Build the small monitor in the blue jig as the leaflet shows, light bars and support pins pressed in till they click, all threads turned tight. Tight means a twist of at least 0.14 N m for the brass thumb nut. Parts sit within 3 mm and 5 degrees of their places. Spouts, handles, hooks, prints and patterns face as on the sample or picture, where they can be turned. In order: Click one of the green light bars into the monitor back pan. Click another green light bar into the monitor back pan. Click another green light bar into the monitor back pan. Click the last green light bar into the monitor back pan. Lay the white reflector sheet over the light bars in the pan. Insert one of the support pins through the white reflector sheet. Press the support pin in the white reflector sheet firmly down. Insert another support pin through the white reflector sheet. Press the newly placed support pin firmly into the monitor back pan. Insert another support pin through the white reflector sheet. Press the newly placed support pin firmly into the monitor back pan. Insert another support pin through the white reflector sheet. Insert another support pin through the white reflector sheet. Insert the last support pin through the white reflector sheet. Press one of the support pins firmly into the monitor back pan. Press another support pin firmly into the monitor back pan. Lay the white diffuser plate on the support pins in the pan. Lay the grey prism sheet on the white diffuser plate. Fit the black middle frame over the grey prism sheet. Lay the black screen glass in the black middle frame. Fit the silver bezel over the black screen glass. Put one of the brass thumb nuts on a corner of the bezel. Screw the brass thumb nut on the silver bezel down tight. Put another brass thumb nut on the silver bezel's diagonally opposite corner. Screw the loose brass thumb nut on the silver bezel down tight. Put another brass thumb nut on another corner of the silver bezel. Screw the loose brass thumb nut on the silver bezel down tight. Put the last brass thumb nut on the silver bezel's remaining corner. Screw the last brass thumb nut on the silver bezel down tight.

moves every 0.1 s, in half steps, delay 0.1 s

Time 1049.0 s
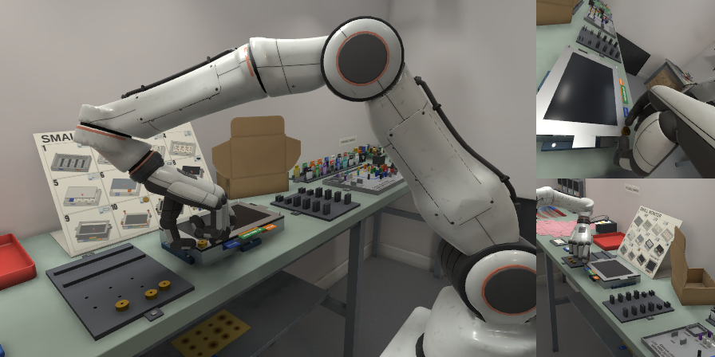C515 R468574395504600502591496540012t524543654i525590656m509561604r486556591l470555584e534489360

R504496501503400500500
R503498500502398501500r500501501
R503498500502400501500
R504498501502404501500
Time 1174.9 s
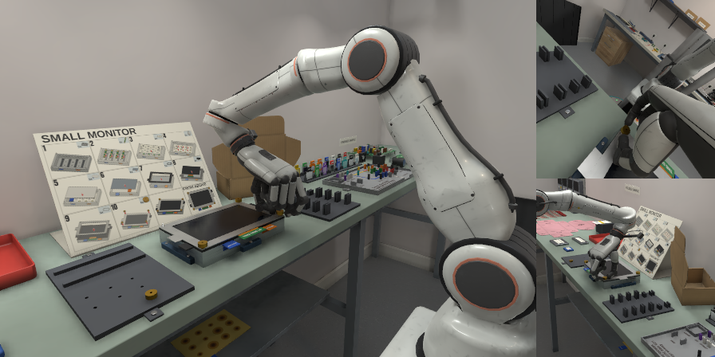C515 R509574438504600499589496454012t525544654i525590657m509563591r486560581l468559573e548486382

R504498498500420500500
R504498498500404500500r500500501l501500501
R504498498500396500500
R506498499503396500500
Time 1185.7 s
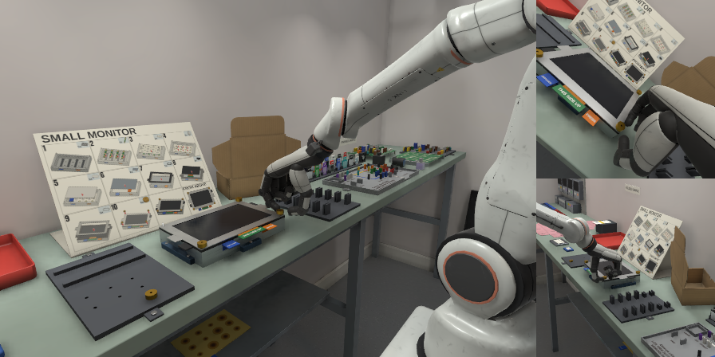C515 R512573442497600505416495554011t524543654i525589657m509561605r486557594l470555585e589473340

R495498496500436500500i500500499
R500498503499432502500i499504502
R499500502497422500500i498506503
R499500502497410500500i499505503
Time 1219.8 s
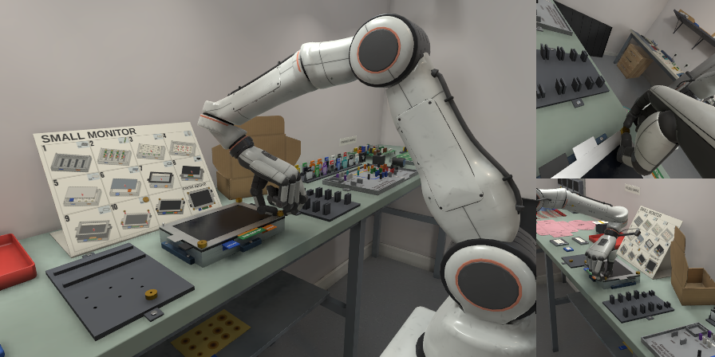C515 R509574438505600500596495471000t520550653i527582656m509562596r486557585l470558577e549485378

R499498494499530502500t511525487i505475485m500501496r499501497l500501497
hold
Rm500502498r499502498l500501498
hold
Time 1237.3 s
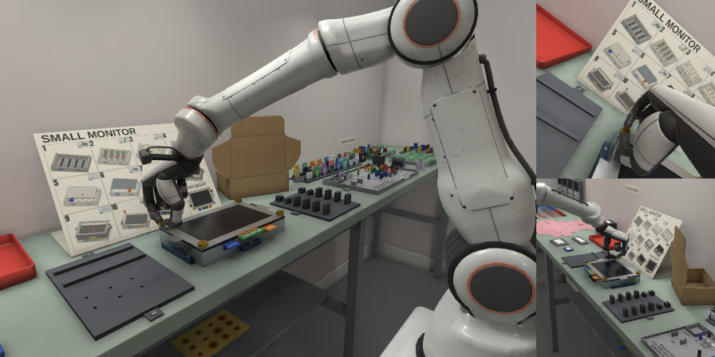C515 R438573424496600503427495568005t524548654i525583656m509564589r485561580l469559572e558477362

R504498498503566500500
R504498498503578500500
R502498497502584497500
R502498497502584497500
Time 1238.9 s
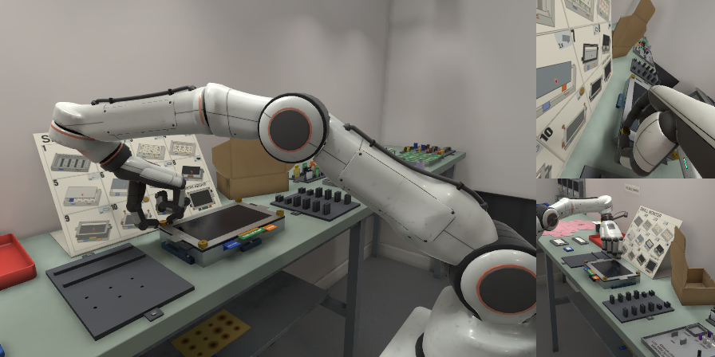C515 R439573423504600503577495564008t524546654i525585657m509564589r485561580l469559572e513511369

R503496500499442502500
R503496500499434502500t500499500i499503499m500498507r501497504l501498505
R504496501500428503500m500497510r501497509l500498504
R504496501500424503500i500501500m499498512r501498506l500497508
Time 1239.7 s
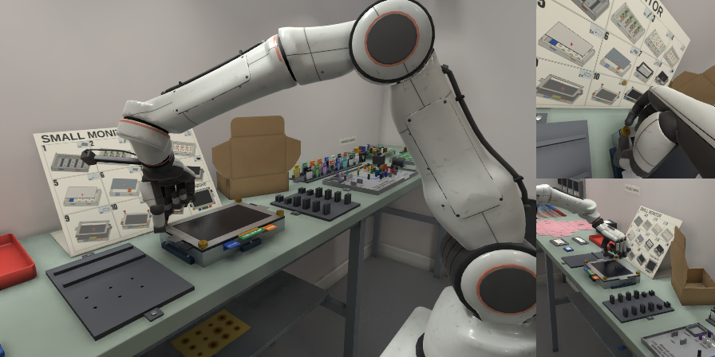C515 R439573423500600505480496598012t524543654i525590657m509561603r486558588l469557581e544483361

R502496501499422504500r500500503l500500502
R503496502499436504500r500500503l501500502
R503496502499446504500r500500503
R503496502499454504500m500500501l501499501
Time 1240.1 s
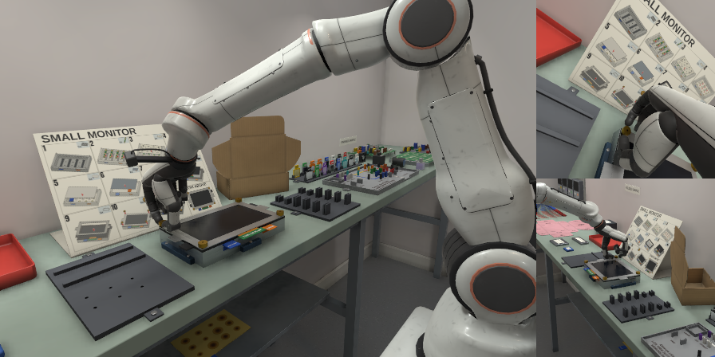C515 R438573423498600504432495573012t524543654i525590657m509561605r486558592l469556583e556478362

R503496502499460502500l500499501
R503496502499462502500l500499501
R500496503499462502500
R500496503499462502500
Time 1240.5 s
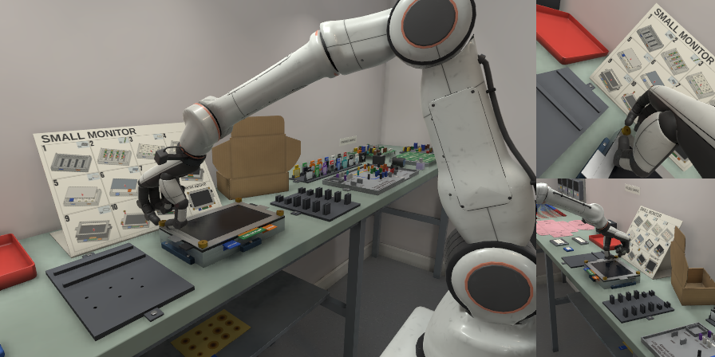C515 R438573424497600503413495549012t524543654i525590657m509561605r486557593l469555585e558477363

R502498501499462502500
R502498501499460502500
R502498501499458502500
R502496501498454503500
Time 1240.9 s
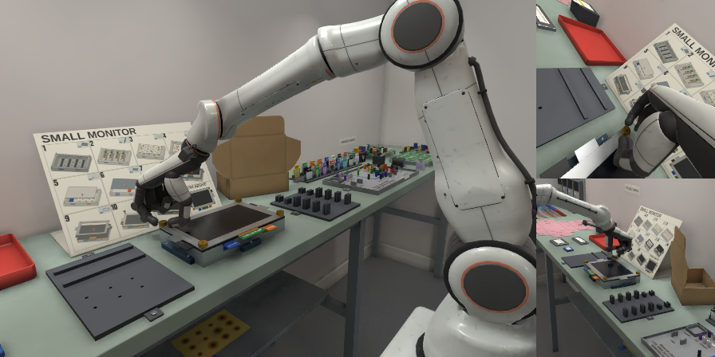C515 R438573424496600503402496521012t524543654i525590657m509561605r486557593l470555585e557478367

R500498500496448502500
R499498502497440500500
R500498500497434500500
R500498500497424500500
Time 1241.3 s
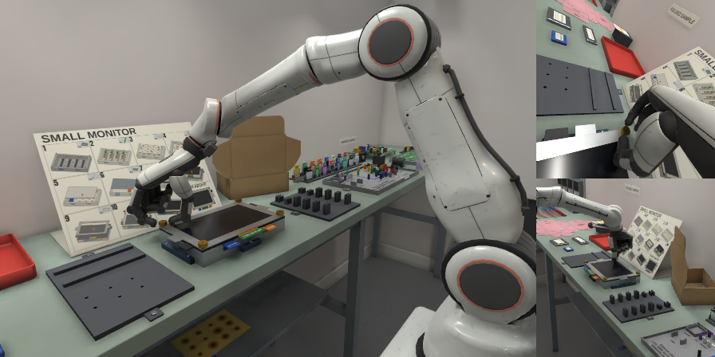C515 R438573424495600501402496480012t524543654i525590657m509561605r486557593l470555585e552482374

R500498500497418500500
R500500500498418499500
R503500500497424498500
R501500498497428498500t500504500i500495500
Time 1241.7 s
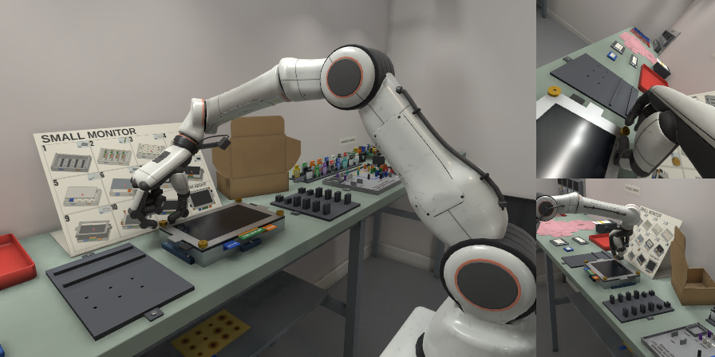C515 R438573424496600499431496428012t524543654i525590657m509561605r486557593l470555585e540492386

R501500498497436498500t500505500
R501500498497452498500i500494499
R501500498497476498500t500503500i501494499
Rt500498500i500498499
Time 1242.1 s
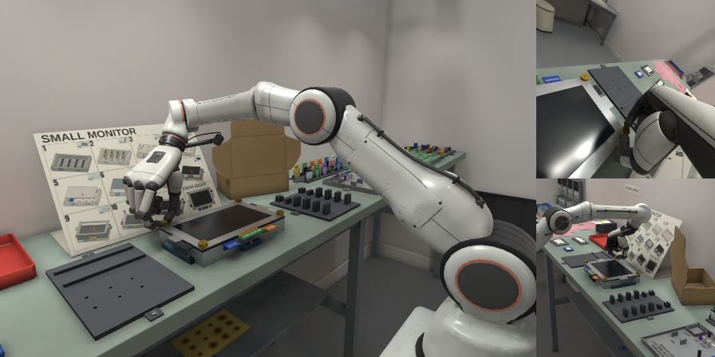C515 R437573423497600497466496406006t524547654i525586657m509561605r486557593l470555585e528508394

Rt501501499i501497498m500501498r500500498l501500498
Rt501503498i501495497m500499495r500500496l501501496
Rt501505498m500500495r500500496
Rt501506498i501494498m500500495r500500496l501501496
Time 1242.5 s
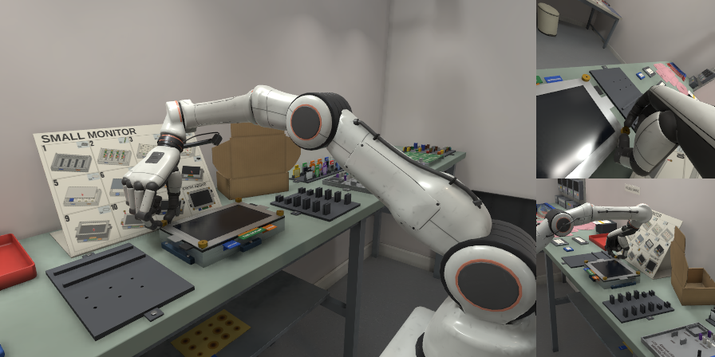C515 R437573423498600496467496406005t525547654i526584656m509561602r486557591l470556582e526510395

R504496501m500500495r500500496l501501496
Rm500500496r500500496
Rm500500496r500501496l500501497
Rm500500496r500501496l500501497
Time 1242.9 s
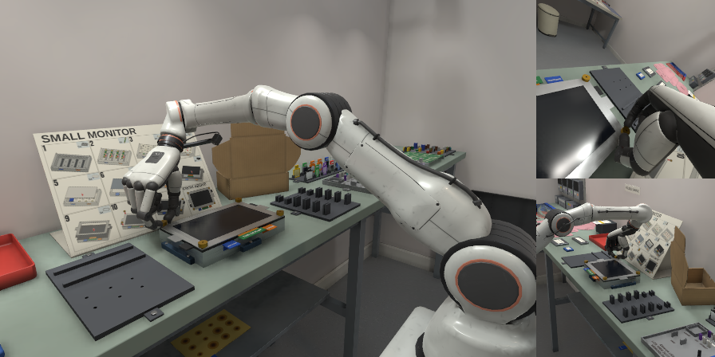C515 R437573423498600496467496406004t525548654i526584657m509561596r486557586l470557578e526510395

hold
Rm500501496r499501496l500501497
R504498501500518500500
R504498501500542500500
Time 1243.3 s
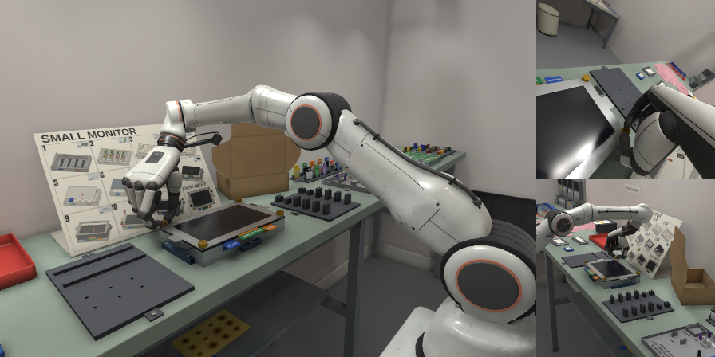C515 R437573423498600496465496406004t525548654i526584656m509562591r486559581l469558574e526510395

R506496502502560501500m500502498r500502499l500501499
R506496502502572501500
R506496502500576503500
R506498502502580504500
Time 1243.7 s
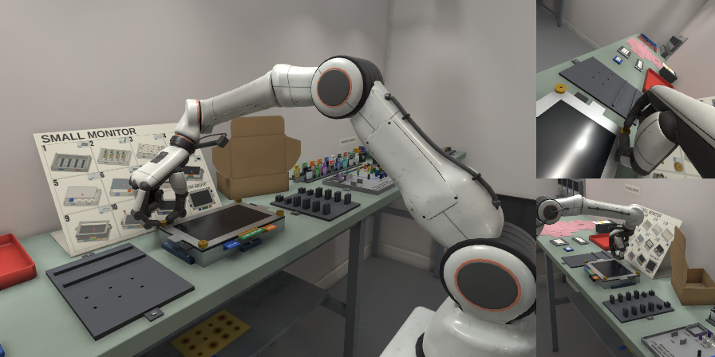C515 R438573423498600497427497432005t524548654i526584656m509564589r486560580l469560573e537496388

R506498502503584502500
R506496502503578502500
R506496502502570504500
R506496499502562504500
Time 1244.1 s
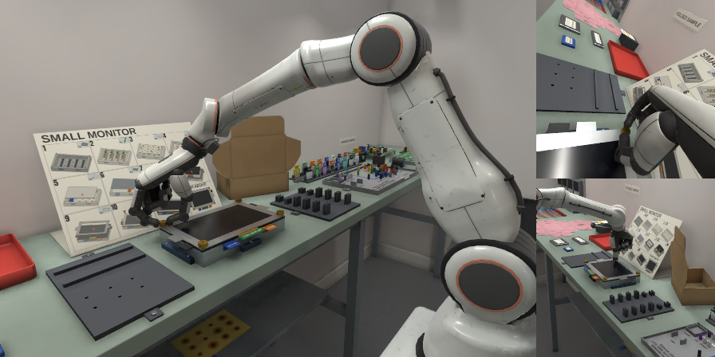C515 R438573424496600499401496485004t524549654i526584656m509564589r486560580l469560573e550483376

R506496499503554502500
R506498499504548501500
R506498499503542500500
R506498499502540501500
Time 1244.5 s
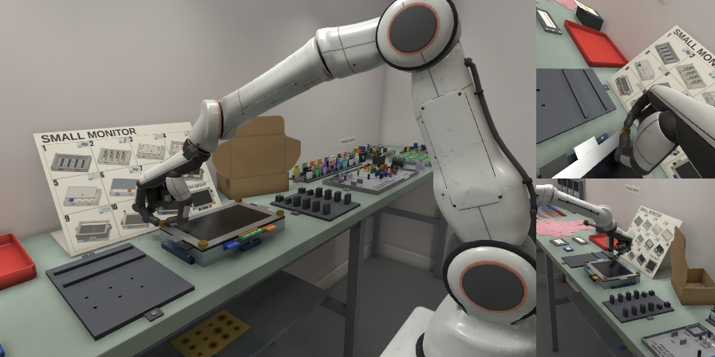C515 R438573424496600501403495524004t525549653i526584657m509564589r486560580l469560573e557479368

R504498498502538501500r499501499
R504498498503538500500
R504498498503538500500
R504496498503538500500
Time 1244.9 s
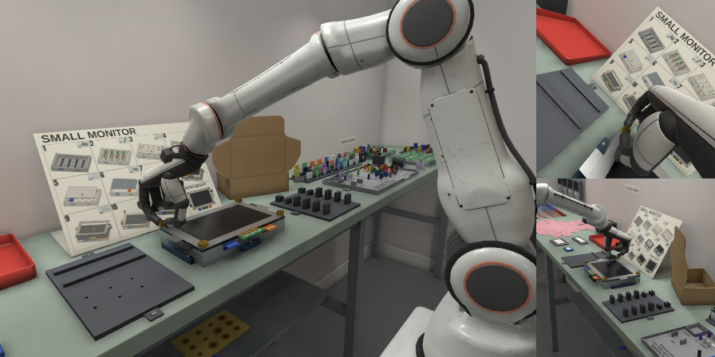C515 R438573424496600502414495551004t525549653i526584657m509564589r485561580l469560573e558477364

R506498499500540500500
R504498498500546500500
R504498498501550498500
R504498498503562500500
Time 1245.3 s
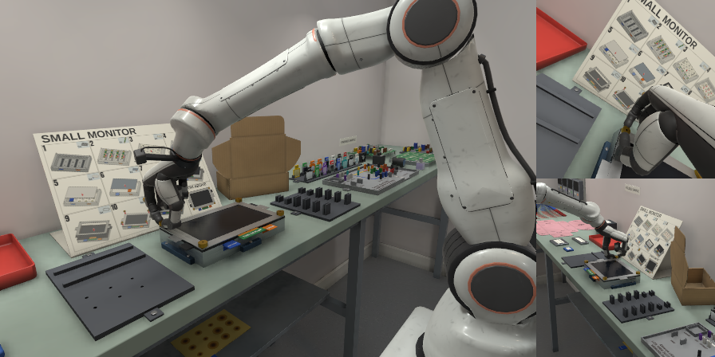C515 R439573424496600503435496576004t525549653i526584657m509564589r485561580l469560573e557477362

R504498498503578500500
R503498500502586497500
R501498498502586497500
R502498497501584498500
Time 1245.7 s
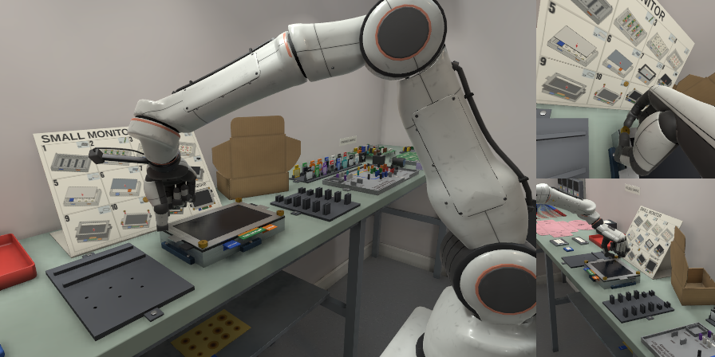C515 R439573424498600504487495599005t525548654i526583656m509564589r485561580l469560573e547481361

R502498497501582498500
R501498498500580497500
R501498498500574497500
R501498498500568497500
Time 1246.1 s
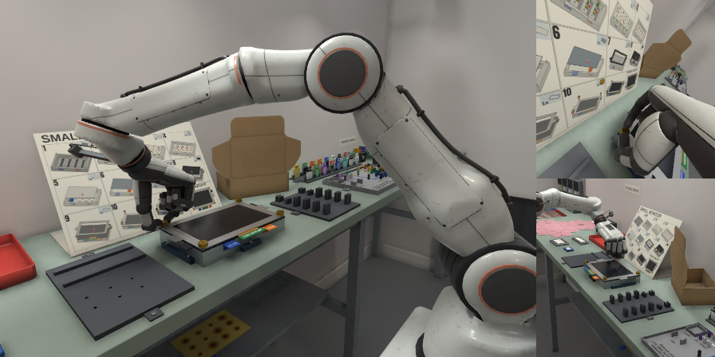C515 R439573423501600505546496589005t525548654i526583656m509564589r485561580l469560573e529492363

R501498498500564497500t501505498
R503500500498556499500t500502499i500498499
R503502500498544499500t500499500i500501500
R503502500498516499500
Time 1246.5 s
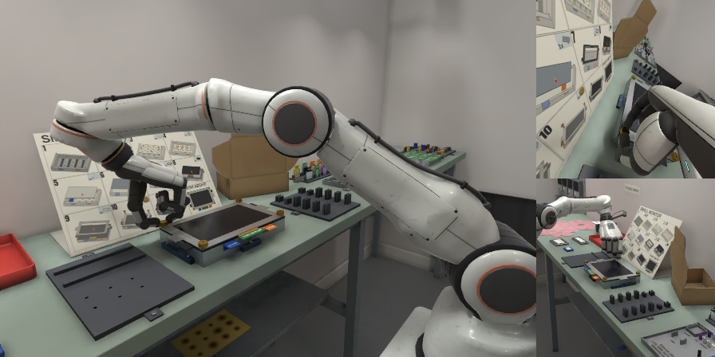C515 R439573423503600504580496560005t524548654i526583656m509564589r485561579l469560573e515508368

R503502500498484499500t500498500i500502500
R504498501500460500500t501497500i500502500
R504498501500446500500t500496500i499504500
R503496500500438500500t500496500
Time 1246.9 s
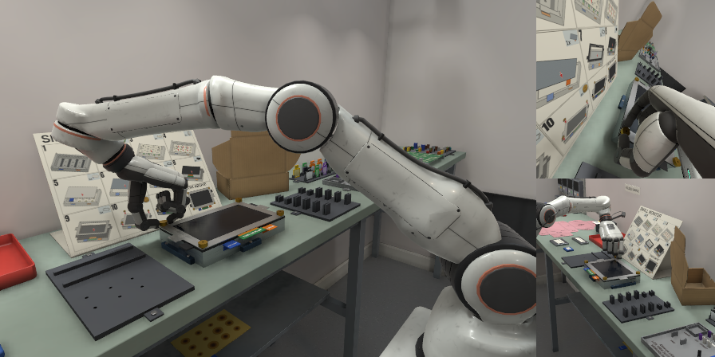C515 R439573423503600504570495572009t525545654i526586656m509564589r485561579l469560573e516507368

R503496500500432503500t500498500i500504500m500499503r500499502l500499502
R503496500500428503500t500500501i500502500m500499508l500500504
R504496501500424503500m500499508r500497508l500498505
R504498501500420503500m500500509r500498506l502497508
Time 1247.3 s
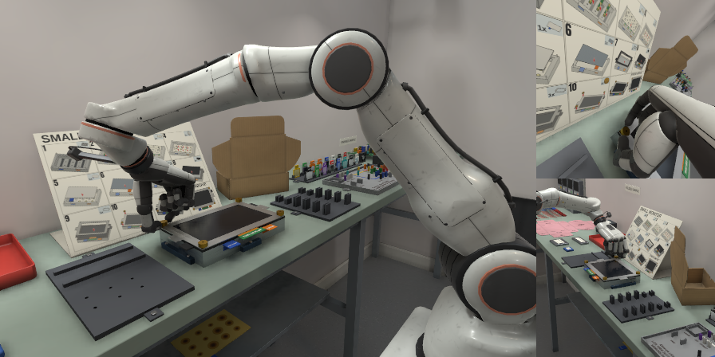C515 R439573423502600505531495595013t525542654i525590656m509563592r485560581l468559574e531491363

R504496501500418503500m500499508
R503496500500418503500m500499507r500500503l501499503
R502496501499418504500r500500503l500500503
R502496501498424503500r500500503
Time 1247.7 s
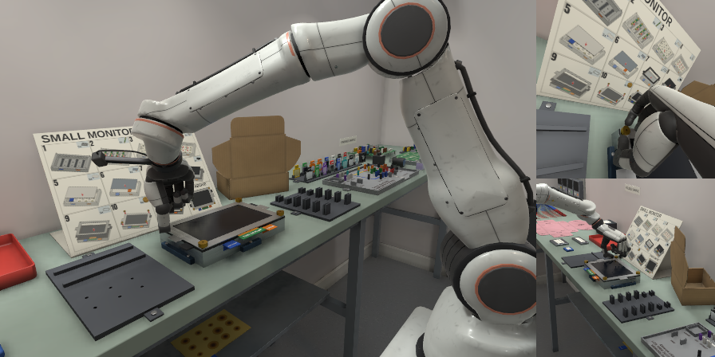C515 R439573423500600505464495593012t525543655i525590657m509562604r486558588l469556582e548481361

R503496502498436503500m500500501r500500503
R503496502499448504500r500500503l501499501
R503496502499454504500
R502496501500460503500r500499502
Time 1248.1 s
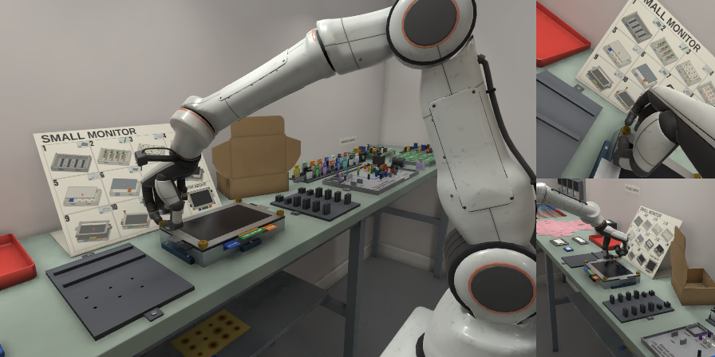C515 R439573424498600504425496566012t525543655i525590657m509562605r486558592l469556584e557478362

R500496503500462503500
R502496504499462502500r500500501
R502496504499462502500
R502496501499462502500
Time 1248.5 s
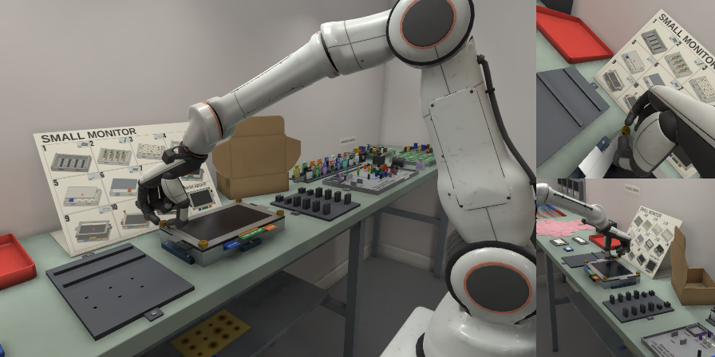C515 R439573424497600504409495542012t525543655i525590657m509562605r486557594l470555585e558477364

R500498500497460500500
R500498500496458502500
R500498500498454503500
R500498500499446502500
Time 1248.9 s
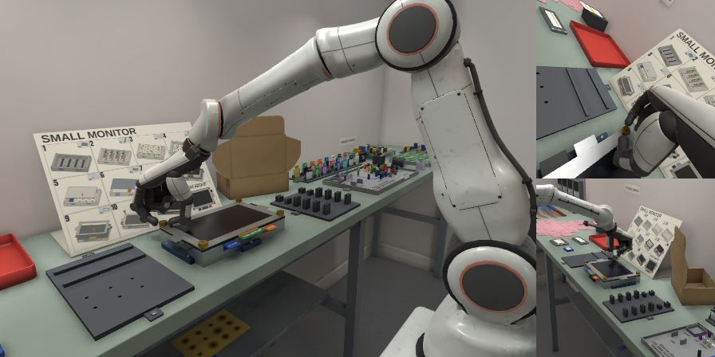C515 R438573424496600502401495512012t525543655i525590657m509562605r486557594l470555585e557479368

R500498500497442500500
R502498501497434500500
R500498500497426500500
R500500500496420499500
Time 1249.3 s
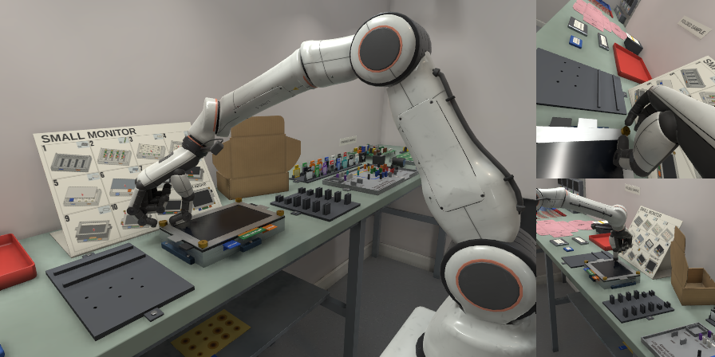C515 R438573424495600501406496465012t525543655i525590657m509562605r486557594l470555585e550483376

R500500500497420498500
R500500500497422498500
R501498498497428498500t500505500i500496500
R501500498497438498500i500495500
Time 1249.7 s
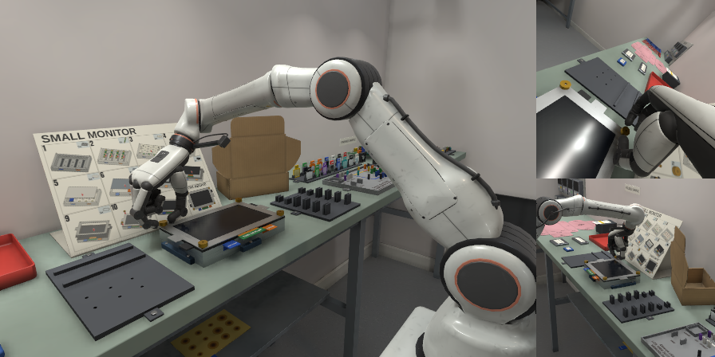C515 R438573424496600498442496418012t525543655i525590657m509562605r486557594l470555585e536497389

R502500497497452498500i500495500
R502500497497476498500t500503500i501495500
Rt499499499i500499499
R503500500500500497500t500501498i501497498m500500498r500500498l501501498
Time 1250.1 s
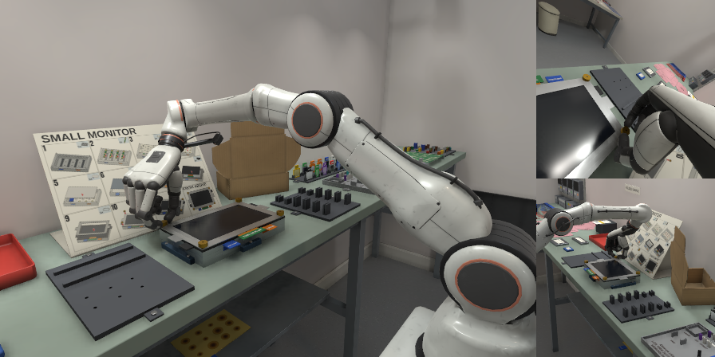C515 R438573423497600496467496406005t525547655i525585657m509562605r486557594l470555585e527509395

Rt500504497i500496497m500499495r500500496l501501496
Rr500500496
R503498500500508500500t500502500i500497500m500500495r500500496l501501496
R503498500500530500500m500500495r500500496l501501497
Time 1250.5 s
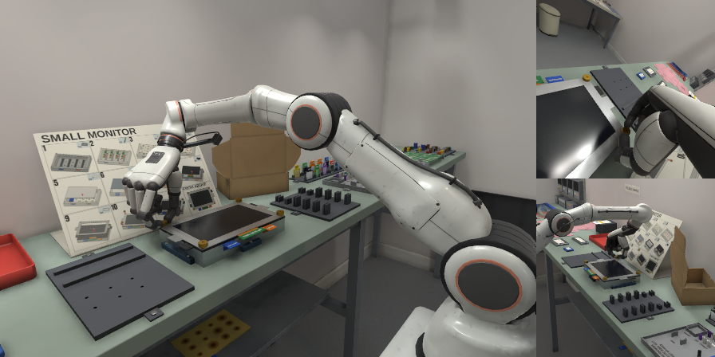C515 R438573423498600496466496406004t524548653i525584656m509561600r486557590l470556581e526510395

R503496502500552500500r500501496l500501497
R503496502500566500500t501503499i501497499m500500496r500501496l500501497
R505498504500572503500t501504499i501496498m500501496r500501496l500501497
R506498502502578504500t501505498m500501496r500501496l500501497
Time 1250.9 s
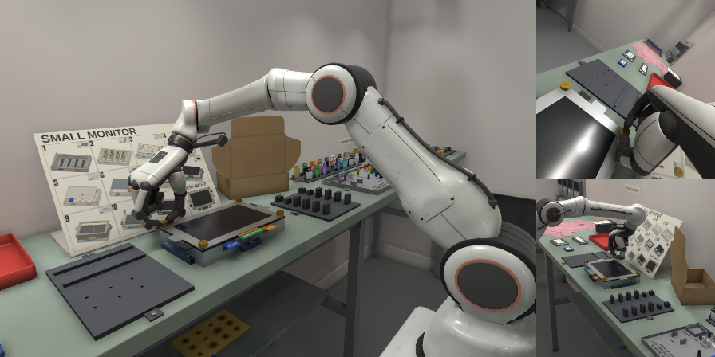C515 R438573424498600497432496427005t525547654i526584657m509561595r486558585l470558577e535499390

R506498502503582502500i500495498m500501497r500501496l500501497
R504498501503582502500m500501497l500501497
R506498499502576504500t501506498i501494498r499502498
R506498499503568502500m500501498r499502498
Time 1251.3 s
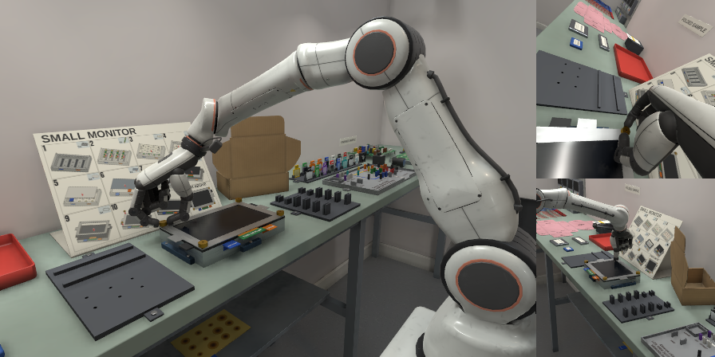C515 R438573424496600499402496478005t525548654i525584656m509563591r486559581l469559573e549485378

R504498501503558502500
R504498501504550501500
R506498499503546500500
R504498498503542500500
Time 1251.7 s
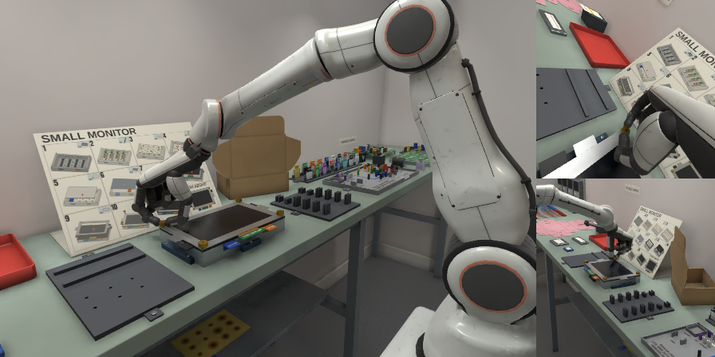C515 R438573424496600501402496521004t525548654i526584657m509564589r486560580l469559572e556479369

R506498499503538500500
R506498499502538501500
R504500498502536501500
R504498498503538500500
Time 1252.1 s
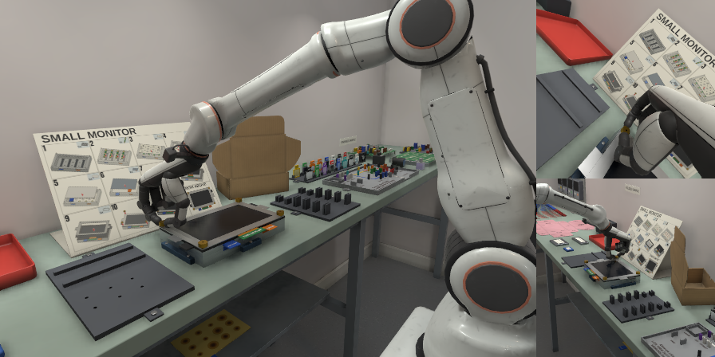C515 R439573424495600502413495549004t526549654i526584657m509564589r486560580l469559572e559477364

R504498498501538498500
R504500498501542498500
R504500501501548498500
R504498498501558498500
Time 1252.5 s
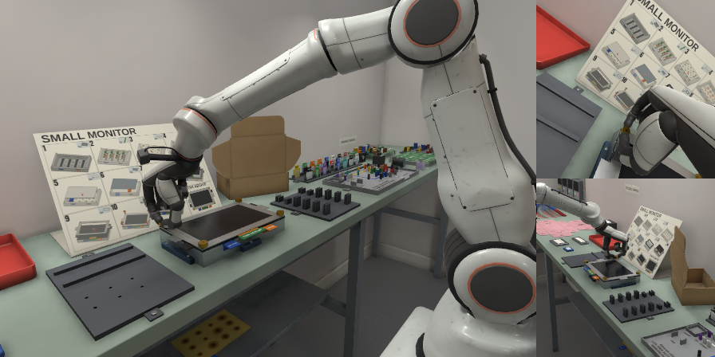C515 R439573424496600503432495573004t525549654i526584657m509564589r486560580l469559572e558477362

R504498498502572497500
R504500498502584497500
R503498500502586497500
R503498500502586497500
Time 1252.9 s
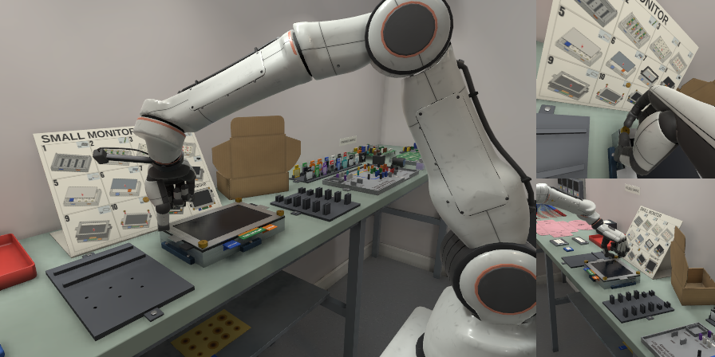C515 R439573424498600504481495598004t525548654i526584657m509564589r486560580l469559572e549480361

R502500497500584497500
R502500497500580497500t500505498r500501499
R504500498500576497500
R501500498500572497500
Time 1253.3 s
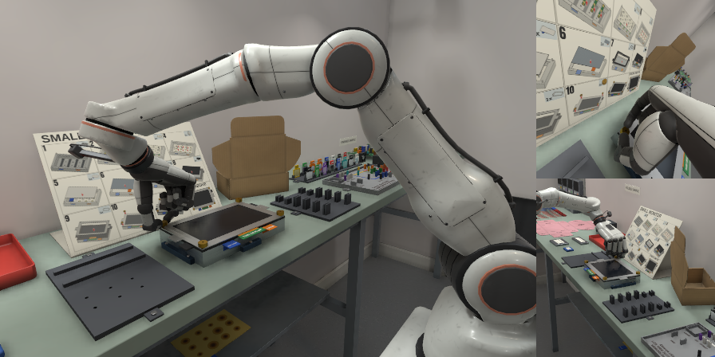C515 R439573423500600505542495591005t525548654i526583657m509564589r486561579l469559572e531491363

R501500498498564496500
R504500498497558498500t500503499i500497498
R504500498497550498500t500501500i500499500
R504500498498530499500t500499500i500501500
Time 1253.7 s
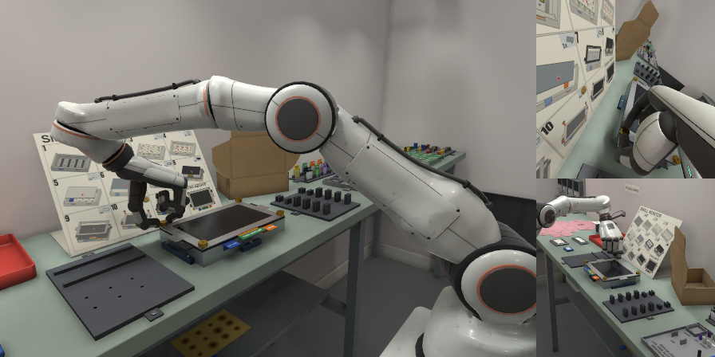C515 R439572423503600504578495562005t525547655i525583656m509564589r486561579l469559572e516507368

R503504500497496500500t501499499i500502500
R504502498496468499500t501498500i500503500
R504500498498450499500t501497500i500503500
R503498500500442500500t500496500i500504500
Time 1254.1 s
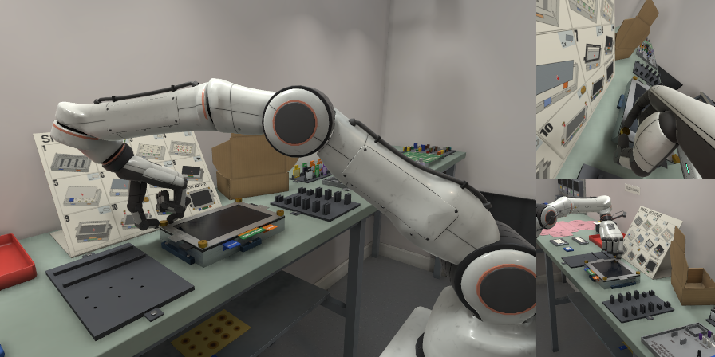C515 R439573423504600503573495568008t525545655i525586657m509564589r486561579l469559572e515508368

R503496500499436502500i500504500m500500502r500499501l500499501
R504496501499428502500t499500500i499503500m500499508r500498506l501498505
R506496499500424503500m500497510r500498505l500498504
R504496498500422503500m500498511r500498509l501498508
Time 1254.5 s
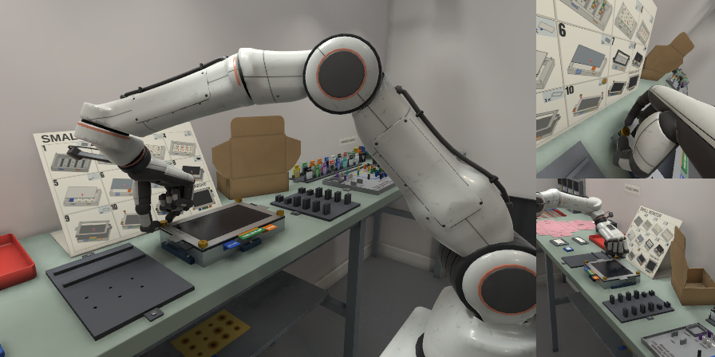C515 R439573424502600505530495595013t525542655i525590657m509563594r486559583l469558575e529493363

R503498500499418502500m499500508r500500506l500499505
R504498501499416502500r500500505l501500504
R504496501500418503500m500501503r500500503l501500502
R504496501499420504500m500500502r500500503l501500502
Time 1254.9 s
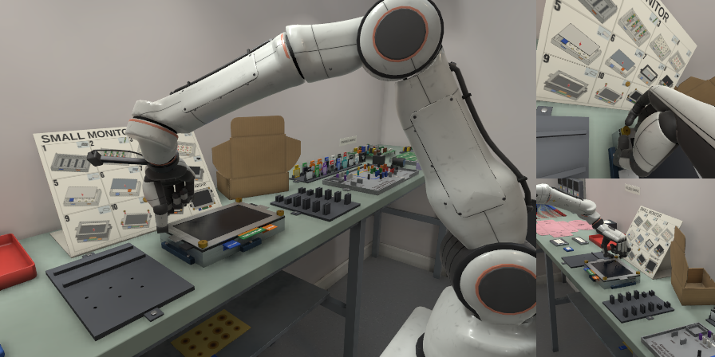C515 R439573424500600505469495595012t525543655i525591657m509562604r486558590l469556581e546482361

R503496502498432503500l500500502
R503496502500444503500r500499502l500500502
R503496502500452503500
R503496502498458503500r500499501l501499501
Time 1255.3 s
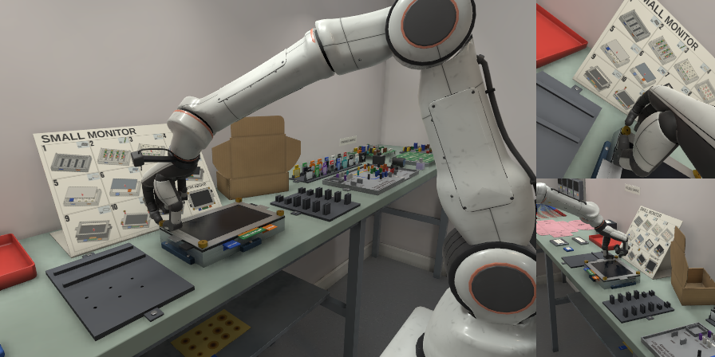C515 R439573424498600504431495572012t525543655i525591657m509561605r486558593l469556583e557478362

R502494504498460503500
R500496503499462502500
R500496503499462502500
R502498501499462502500
